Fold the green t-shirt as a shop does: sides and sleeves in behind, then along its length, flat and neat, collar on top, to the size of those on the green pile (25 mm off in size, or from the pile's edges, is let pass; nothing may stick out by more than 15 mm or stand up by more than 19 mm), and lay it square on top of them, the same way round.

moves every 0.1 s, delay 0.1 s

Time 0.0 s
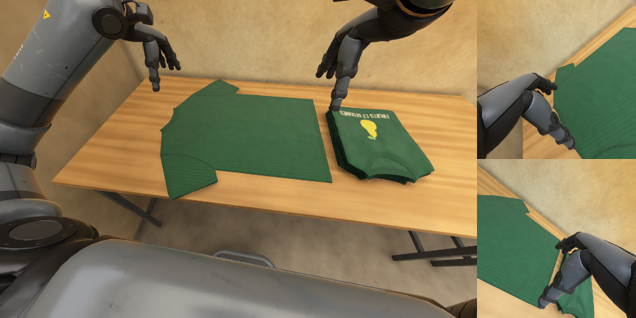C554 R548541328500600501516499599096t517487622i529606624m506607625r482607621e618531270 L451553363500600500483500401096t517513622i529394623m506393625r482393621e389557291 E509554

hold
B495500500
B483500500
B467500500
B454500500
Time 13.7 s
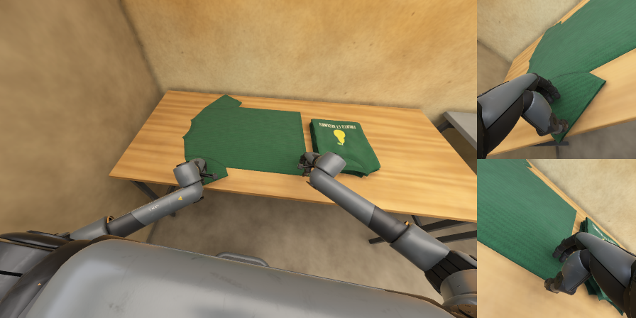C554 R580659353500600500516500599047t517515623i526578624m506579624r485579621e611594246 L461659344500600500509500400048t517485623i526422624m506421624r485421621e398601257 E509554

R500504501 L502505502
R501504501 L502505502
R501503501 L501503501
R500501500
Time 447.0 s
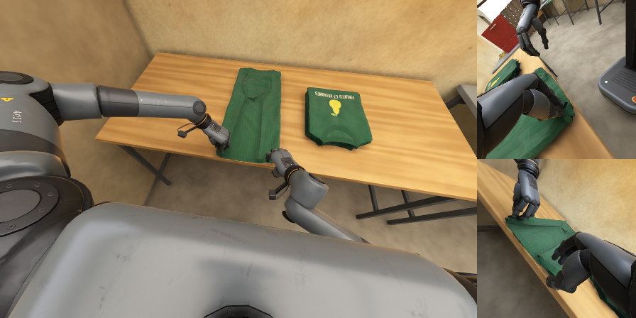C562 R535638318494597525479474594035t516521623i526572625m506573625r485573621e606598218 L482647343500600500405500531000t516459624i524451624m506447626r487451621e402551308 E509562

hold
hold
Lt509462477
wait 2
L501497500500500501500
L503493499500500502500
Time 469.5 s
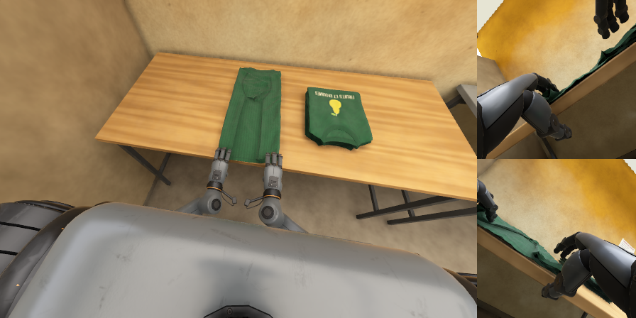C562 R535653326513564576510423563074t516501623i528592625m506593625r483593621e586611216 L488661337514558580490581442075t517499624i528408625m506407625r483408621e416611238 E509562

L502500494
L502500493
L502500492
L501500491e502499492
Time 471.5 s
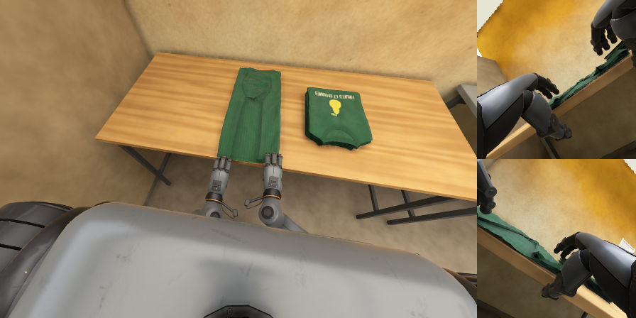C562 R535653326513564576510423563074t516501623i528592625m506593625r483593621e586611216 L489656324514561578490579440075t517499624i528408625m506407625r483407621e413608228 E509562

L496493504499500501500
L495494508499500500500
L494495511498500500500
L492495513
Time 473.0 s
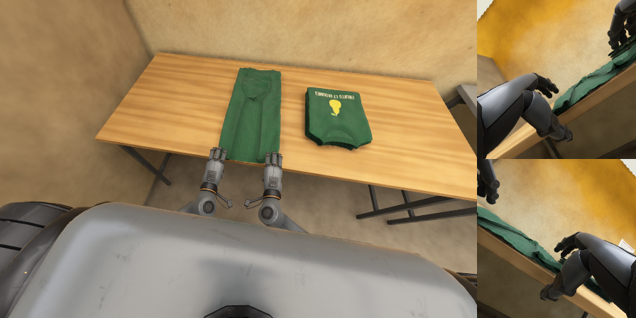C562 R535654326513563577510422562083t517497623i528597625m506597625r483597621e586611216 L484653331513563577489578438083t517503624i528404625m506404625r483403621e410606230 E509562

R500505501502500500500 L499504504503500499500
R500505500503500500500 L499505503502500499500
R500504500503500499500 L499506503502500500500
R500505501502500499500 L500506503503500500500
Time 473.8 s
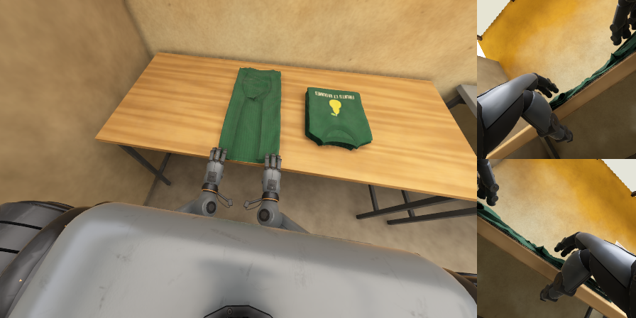C562 R534658327513557581510418556084t517496623i528597625m506597625r483597621e585612220 L484657335513557581491582444084t517504624i528403625m506403625r483403621e412609236 E509562

R500507502501500500500 L501508502502500500500e506504503
R501508502502500499500 L500508502
R501507502 L500507502501500499500
R500507502501500500500 L500507502501500499500
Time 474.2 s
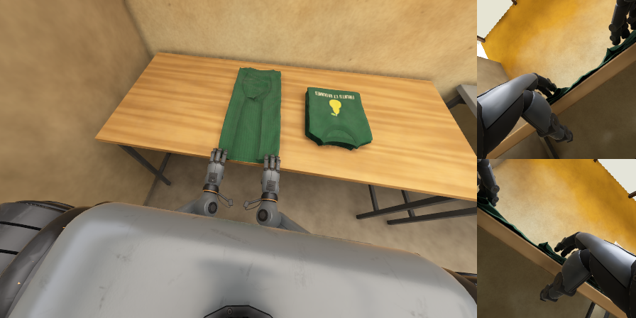C562 R534661328514554583509416554084t517496623i528597625m506597625r483597621e584613223 L484661335513555583491584446084t517504624i528403625m506403625r483403621e414610237 E509562

R500505501501500500500 L500505501501500500500
hold
hold
hold
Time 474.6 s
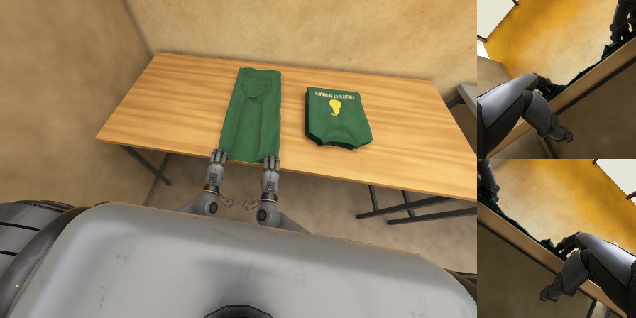C562 R534663328514553584509415552084t517496623i528597625m506597625r483597621e583614224 L484663336514553583491585447084t517504624i528403625m506403625r483403621e415611239 E509562

hold
R500501500 L500501500
R500503500 L500502500
R500503500
R500503500
R500503500 L500501500
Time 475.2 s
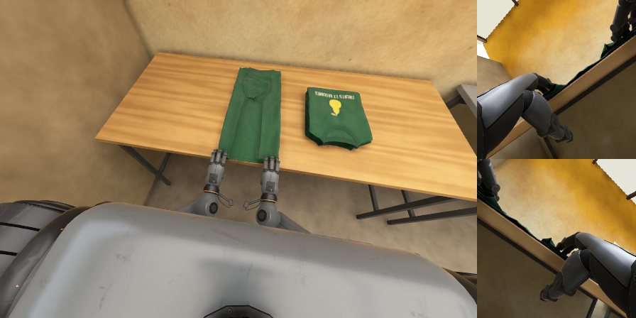C562 R534664328514553584509415552084t517496623i528597625m506597625r483597621e582614224 L484663336514553583491585447084t517504624i528403625m506403625r483403621e415611239 E509562

R500502500
R500502500
R500503500
R500503500i500499500 L500501500
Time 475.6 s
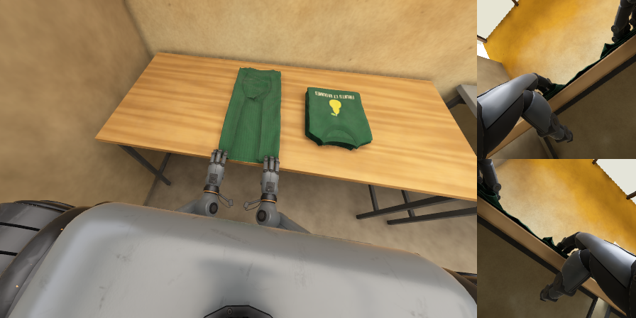C562 R534665328514553584509415552085t517496623i528598625m506598625r483597621e582614225 L484663336514553584491585447084t517504624i528403625m506403625r483403621e415611239 E509562

R500503501m500498500
R500503501
Ri500497500m500497500 Lm500501500
Rm500496500r500499500 L500501501
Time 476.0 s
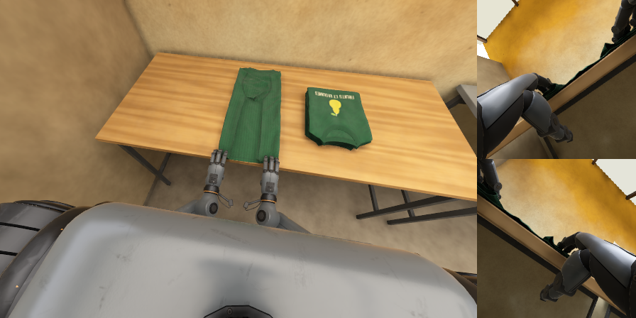C562 R534665329514553584509415552086t517496623i528599624m506599624r483598621e582614226 L484663336514553584491585448085t517504624i528403625m506402625r483403621e415611240 E509562

Ri500496500
Rm500495500
R500503500i500496501 Li500501500
R500502499t500506500i499491501m500498500r501494500 L500500500t500494500i499506500m500506500r500504500
R499501498t500512500i499486501m500499501r501489500 L500499499t500489500i499511500m500511500r501510500
R499501497t500512500i500497501r501488500 L500499499t500488500i499512500m500512500r501511500
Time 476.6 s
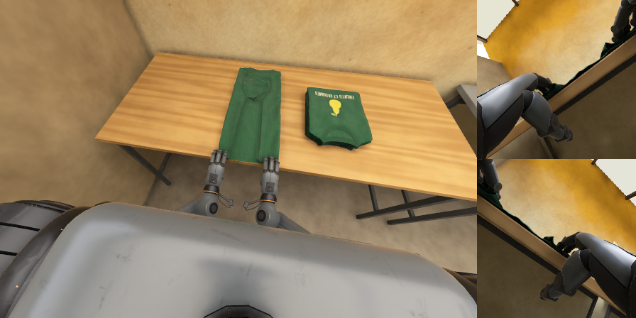C562 R534665328514552584509415552081t517500624i528596624m506599624r483595621e582614225 L484663336514553584491585448079t517500624i528405625m506404624r483405621e415611240 E509562

R499501496t500512500r501488500 L500499498t500489500i499513500m500512500r501511500
R499501495t500512500r500501500 L499500498t500489500i500500501m500499500r501511500
R499500496t500511500i500499500m500500499r500501500 L499501498t500490500i500498500r501511500
R500499496t500509500i500501500 L499500498t500491500r501512500
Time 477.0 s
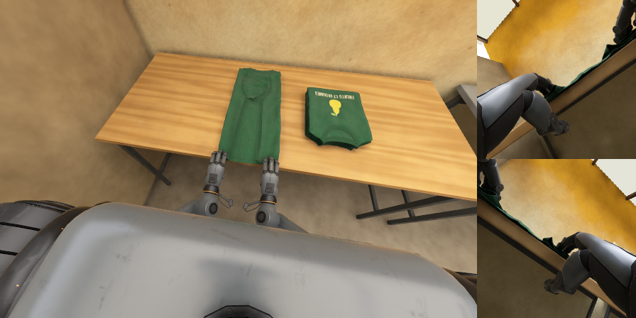C562 R534664327514553584508415552065t517515624i528596625m506598625r483592621e582614224 L484662336514553584491585448060t517486624i527410625m506409625r484418622e415611239 E509562

R500498496t500508500i500501500 L500499498t500491500i500499500r500500499
R499498497t500504500i500499500m500499500 L500499498t500495500i500501500r499494499
R499498497t500504499i499492501m500495501r500498500 L500499498t500498499i500506500m500504500r499494499
R499497497t500497500i500498500m500497501r500497500 L499498499t500498499i499507500m500505500r500498500
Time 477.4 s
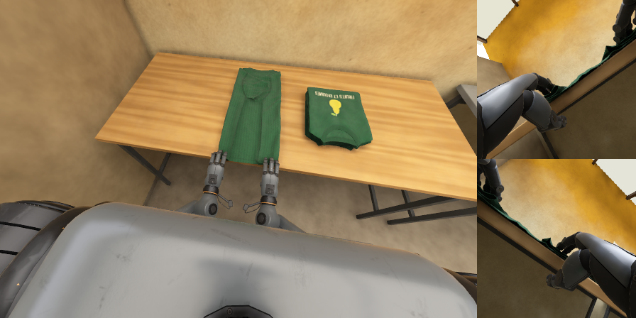C562 R534664326514553584509415552057t517524624i528596625m506598624r483592621e583614223 L484661335514553583491585447052t517477624i528409625m506407625r484417621e414610238 E509562

R500497498t499500500i500495500m500492500r501492500 L499498499t500497499i499506500m500505500r500501500
R500498498t500499501i499491500m500488500r501488500 L499498499t500500501m500503500r500505500
R499498499i499489500m500488500r501488500 L500497499i499508500m500508500r501510500
R499498499t500501500i499490500m500488500r501488500 L500497499t500500501i499512500m500512500r501512500
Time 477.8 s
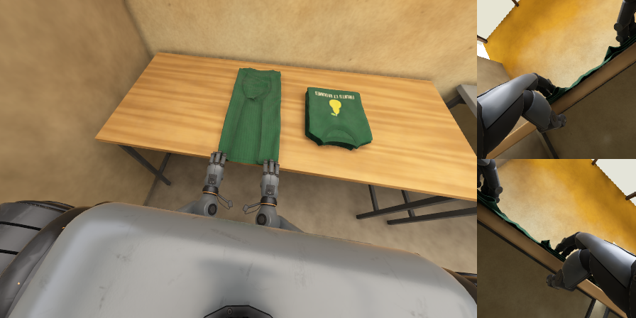C562 R534662325514553584509415552048t517523624i527587625m506588625r484583621e583613222 L484661334514553583491585447045t517476623i527416625m506413625r484419621e413610237 E509562

R500499498t500502500i499490500m500488500r501488500 L499498498t500498500i499512500m500512500r501512500
R500499497t500503500i499489500m500488500r501488500 L499499498i499512500m500512500r500505500
R500500497i499488500r500501500 L500499498t500496499i500503499m500504499r500499500
R500501498t500504499i500495499m500497499r500498499 L500500498t502480494i499512497m500506498r500499500
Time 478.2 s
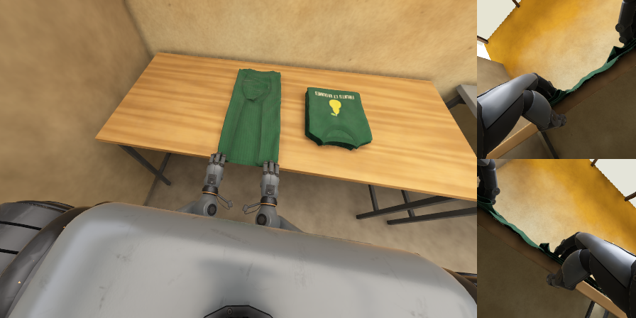C562 R533661324514552584509415552036t517525624i526577625m506578626r485574622e584613221 L483659334514553584492585448033t517474624i526426625m506424625r485430621e413609237 E509562

R500501498t502520494i499488497m500492497r500496499 L500500499t499500500i500505499m500504499r500503500
R500501498t500500499i500496499m500498499r500497500 L500499499t499505501i500499500m500505500
R500500498t501508497i499489498m500495499r500495500 L499499498m500504500
R500500497t502518493i499482496m500491498r500495500 L499499498t500504501m500505500
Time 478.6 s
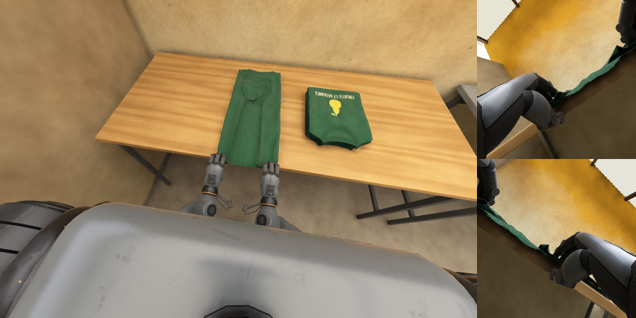C562 R533660324514553584509415552024t517534622i526573625m506575624r485572621e584613220 L483658333514553584491585448028t517471623i526427624m506427625r486432621e412609236 E509562

R500500498t504531486i498476493m500487497 L500499499t501498500i500502500m500502500
R500501498t499486504i500503501m500500501r500498500 L500499499t502481494i499511498m500505498
Rt498484506i500501501m500501501r500497500 Lt500501500i500501500m500503499
Rt499493503i500495499m500498500r500497500 Li500503501m500503500
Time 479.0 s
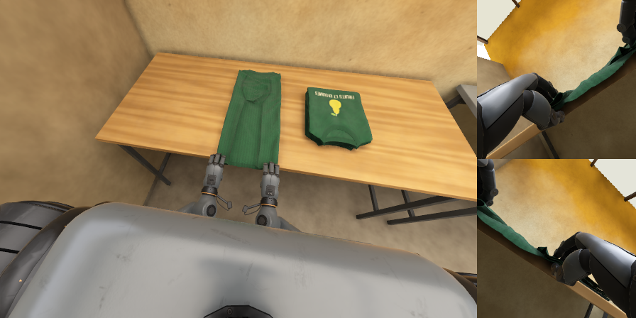C562 R533659323514553584509415552012t518541620i526569624m506571624r486568621e584613220 L483658332514553583491585447016t518463621i525432624m506430624r486433621e412609235 E509562

Rt501508498i499491498m500496499 Lt500501501i500502500m500502500r500502500
Rt500492501i500498500m500495500r500501500 Lt501486496i499508498m500504499
Rm500495500 Lt500503501i500502500m500502500r500499500
Lm500502500r500499500
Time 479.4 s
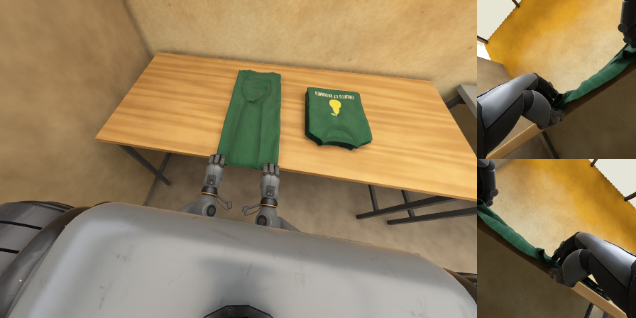C562 R533659323514553584509415552017t518535622i525567624m506569625r486567621e584613220 L483657333514553584491585448013t518462621i525433624m506432624r486434621e412609235 E509562

Ri500499500m500495500 Lm500502500r500499500
hold
Rm500494499 Lt500502500m500503500
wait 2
Ri500498500m500494498 Lm500503499
Li500501500
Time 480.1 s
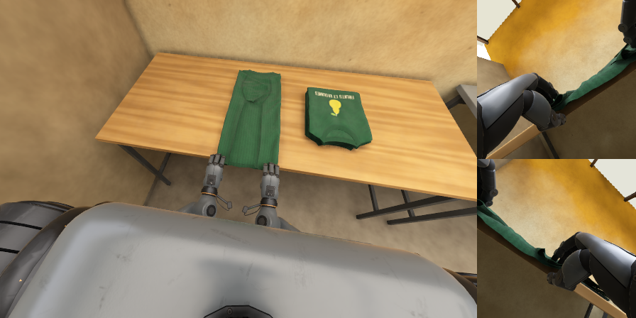C562 R533659323514552584509415552024t517527623i525567625m506568625r486568621e584613220 L483657333514553584491585448025t517474624i525433625m506432625r486433621e412609236 E509562

Lm500504499
Ri500499500m500493497
Rt500504501i499494500m500497499r500494500 L500501500t500495500i499506500m500507499r500505500
R500501500m500498500 L500500500m500501500
R500500499t500504500i499494500m500499500r501494500 L500499499t500495500i499506500r500506500
R500500499t500506499i499492499r501494500 L500499499t500495500i499508499m500500499r500506500
R500500499i499492499r501494500 L500499499t500495500i499509499r500506500
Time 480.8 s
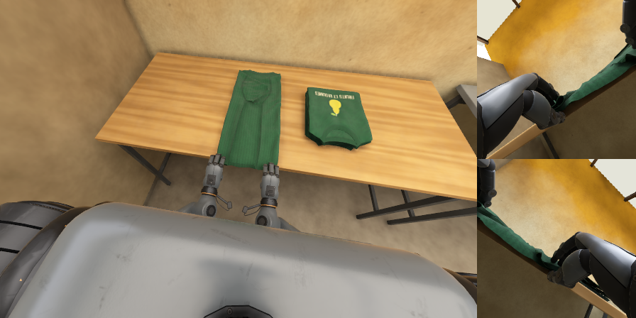C562 R533658322514553584509415552019t517530624i525564626m506568625r486562621e585612219 L483657332514553584491585448018t517469624i525436626m506433625r486438621e412608235 E509562

R500499499t500504500i499492499r501494499 L499499498t500495500i499509499r501506500
R500499499t500503500i499492499r501494499 L499499498t500495500i500503499r501506500
R500498499t500503500i499493499r501494500 L500499499t500495500r501506500
R500498499t500504500i499493499 L500498499t500494499r501506499
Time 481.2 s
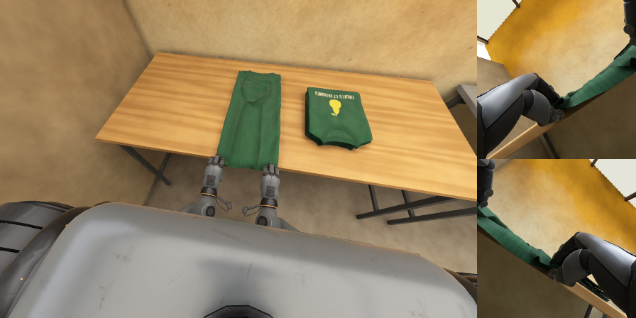C562 R533658322514553584509415552010t517535623i524556625m506567625r487555621e585612219 L483656331514553583491585447010t517464624i524442626m506434624r487445621e411608234 E509562

R500498498i499494499r500495500 L500498498t500494499r500505499
R500498498t500505500i499494499r500496499 L500498498t500495500
Rt500506500 Lt500496500
Rt500507499i500496499 Lt500495500
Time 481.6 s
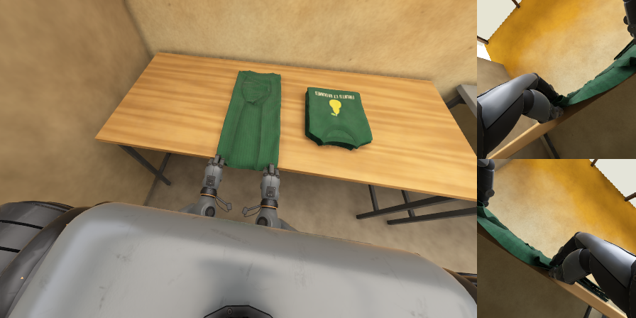C562 R533657321514553584509415553007t517536624i524553626m506567625r487549621e585612218 L483655330514553583491585447006t517459624i525440625m506433624r487452621e411607233 E509562

Rt501511496i499492497m500496499r500503500 Lt502485494i499510497m500504499r499492500
Rt503526489i499483493m500491497 Lt504471485i498519493m500509497
Rt506538480i498474488m500488496 Lt507461476i498526488m500513495
Rt507541477i498472486m500490496 Lt507463477
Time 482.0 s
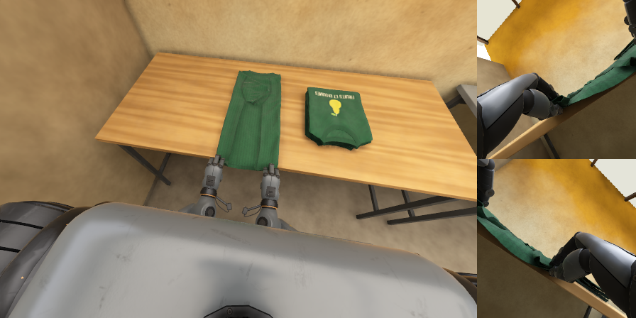C562 R533657321514553584509415552002t516539624i524553626m506563624r487550621e585612218 L483655330514553583491585447001t516455623i525440625m506436624r487446620e411607233 E509562

Lt508465478m500510496
hold
Rm500491496r500499500
Lr500501500
hold
Ri498473486
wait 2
R500496501499501500500 L499499501499501500500
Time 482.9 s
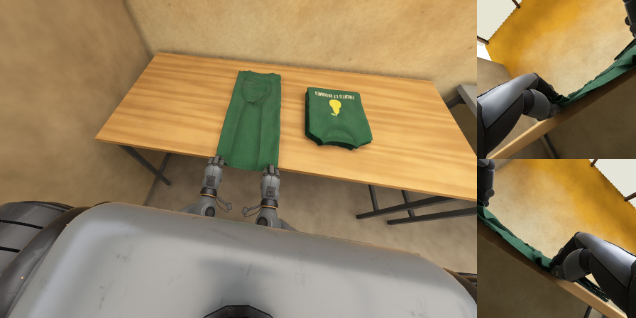C562 R533657321514553584509415552000t513542623i524551625m506562623r487550621e585612218 L483655330514553584491585447000t514452622i525440625m506436623r487445621e411607233 E509562

R500492502498502500500 L499497502499502500500
R500490502498502500500 L500494502498502500500
R500489503498501501500t510538478 L501490502497501501500
R501489504497500501500 L501489503497500501500
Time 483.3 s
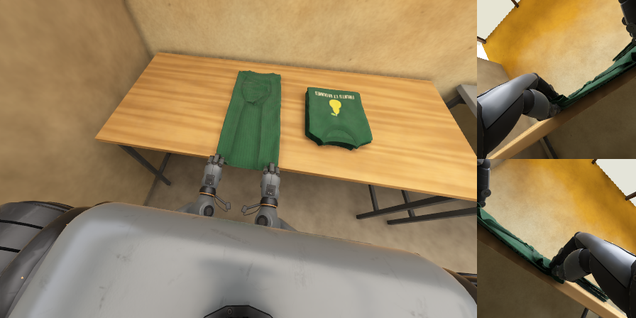C562 R533654322515555582510416554000t512543623i524551625m506562623r487550621e585612216 L483654331515555582490584446000t514452622i525440625m506436623r487445621e409606234 E509562

R501487505496500500500 L501488504497499501500
R501487505496499501500 L501487505496500501500t509466479
R501486506496499501500 L501486506495500500500
R502485508495500501500m500490496 L501485508495500500500
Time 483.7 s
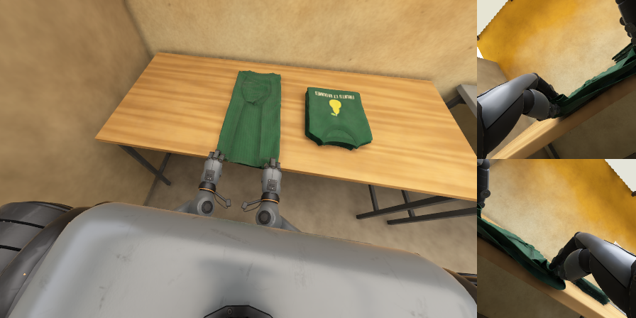C562 R533649324514560579511420559000t509545622i523547624m506563623r487550621e586611214 L483649332514559579489580442000t514452622i525440625m506437623r487445621e408605231 E509562

R502485509494500501500 L501485509495499501500
R501485511494499501500 L502485510493499502500
R502484513494500501500 L502485512493499502500e518506486
R503484515492500501500 L502485514492500501500e524508486
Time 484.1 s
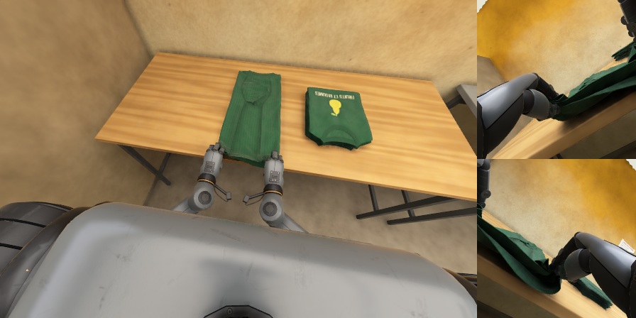C562 R534642327513567573512425566000t508546621i523545623m506563623r487550621e586611213 L484642336513567573488574434000t514452622i525440625m506437623r487445621e411606227 E509562

R503485516492500501500 L502484515492500501500
R503485517492500502500 L503484516492499501500
R503485518492500502500 L503486517492499502500
R503487518491500501500 L503487518492500502500
